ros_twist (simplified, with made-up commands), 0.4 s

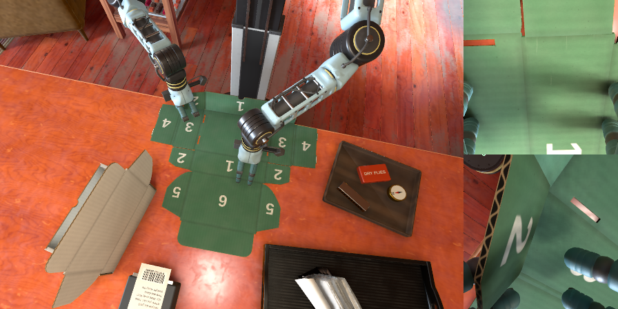R 406 -162 13, 10 9 -99, 76 63 13, 33, tips 19 -25 109, 19 24 109, -19 24 109, -19 -24 109. L 534 80 14, 0 0 -100, 100 0 0, 112, tips 18 66 131, 19 -66 131, -19 -66 131, -19 66 131. Base. Camera 826 76 744, -38 -7 -92, -22 98 2

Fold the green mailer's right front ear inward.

right_twist: {linear: {x: 0.050, y: 0.144, z: 0.038}, angular: {x: 0.18, y: -0.10, z: 1.48}}
right_gripper: {position: 0.033}
right_thumb: {thumb_x: 0.000, thumb_y: 0.000, thumb_z: 0.000}
right_index: {index_x: 0.000, index_y: 0.000, index_z: 0.000}
right_middle: {middle_x: 0.000, middle_y: 0.000, middle_z: 0.000}
right_ring: {ring_x: 0.000, ring_y: 0.000, ring_z: 0.000}
left_twist: {linear: {x: 0.000, y: 0.000, z: 0.000}, angular: {x: 0.00, y: 0.00, z: 0.00}}
left_gripper: {position: 0.101}
left_thumb: {thumb_x: 0.000, thumb_y: 0.000, thumb_z: 0.000}
left_index: {index_x: 0.000, index_y: 0.000, index_z: 0.000}
left_middle: {middle_x: 0.000, middle_y: 0.000, middle_z: 0.000}
left_ring: {ring_x: 0.000, ring_y: 0.000, ring_z: 0.000}
cmd_vel: {linear: {x: 0.000, y: 0.000}, angular: {z: 0.000}}
